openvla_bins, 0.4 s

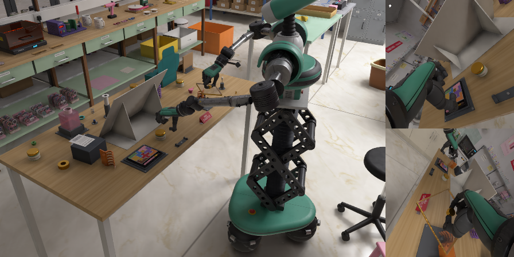R 88 -222 1965, -21 85 49, -70 22 -68, 7, tips 18 31 106, 18 62 108, 7 45 62, -10 43 56, -22 41 51. L -133 -7 1651, -33 81 48, 82 50 -29, 32, tips 16 -15 108, 15 -80 109, 6 -44 74, -10 -40 66, -22 -39 59. Base. Camera 1004, 0 -85 -53

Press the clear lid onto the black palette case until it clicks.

129 133 125 127 128 127 0 128 128 128 128 128 128 128 128 128 128 128 128 128 128 128 128 128 128 128 128 128 85 128 128 128 128 128 128 128 128 128 128 128 128 128 128 128 128 128 128
